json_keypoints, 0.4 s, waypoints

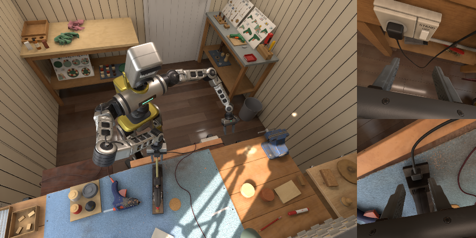R 348 -114 989, 22 -15 -96, 57 82 0, 42. L 471 496 831, 53 -22 -82, -38 -92 0, 60. Base. Camera 680 -348 2030, -38 42 -83, 65 76 9
{"right": {"points": [321.7, -96.3, 1105.1, 329.9, -139.8, 989.4, 365.2, -89.2, 989.3]}, "left": {"points": [407.5, 521.7, 929.5, 455.9, 458.7, 831.1, 486.4, 532.4, 831.3]}, "base": [0.0, 0.0, 0.000]}

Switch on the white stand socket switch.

{"right": {"points": [323.2, -96.1, 1105.2, 330.5, -139.5, 989.4, 366.3, -89.2, 989.2]}, "left": {"points": [445.4, 503.6, 890.0, 504.2, 467.9, 791.2, 511.8, 486.4, 791.1]}, "base": [-0.3, -0.1, 0.000]}
